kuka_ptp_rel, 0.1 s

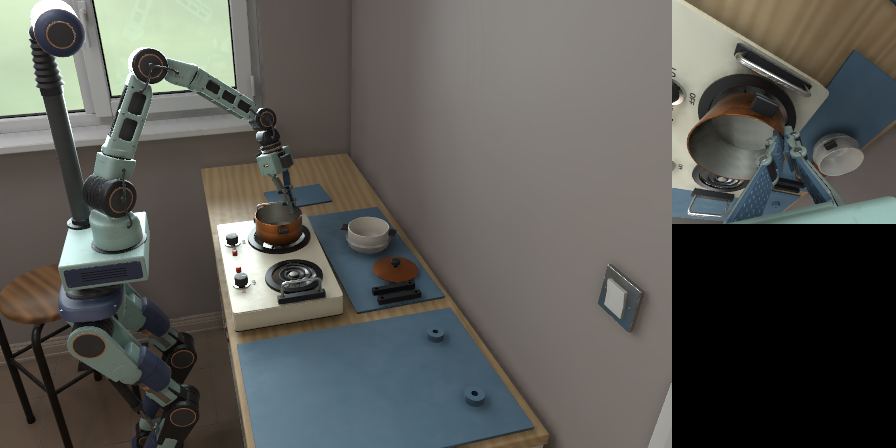R joints -38 24 -27 107 -10 43 66, 535 54 144, 22 -26 -94, 72 70 -2, 4. Torso joints 353. Base. Camera 268 -1572 1009, 21 84 -49, 97 -25 0

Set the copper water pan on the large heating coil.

GRIP(17.8)
